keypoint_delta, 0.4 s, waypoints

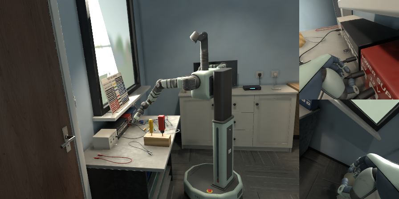R 388 546 2388, -9 99 -14, -83 0 55, 9, tips 15 24 90, 14 55 92, 5 37 62, -8 34 56. L -226 700 1898, -63 77 13, 11 -7 99, 7, tips 12 -26 90, 14 -56 91, 5 -37 61, -8 -34 57. Base. Camera 739, -2 25 97, 100 8 0

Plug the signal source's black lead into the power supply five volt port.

R500500501500501499500501499t500500500i500500500m500500500r500500500 L504496503501498507499500493t505507502i500501500m500500501r500499500 B500500500
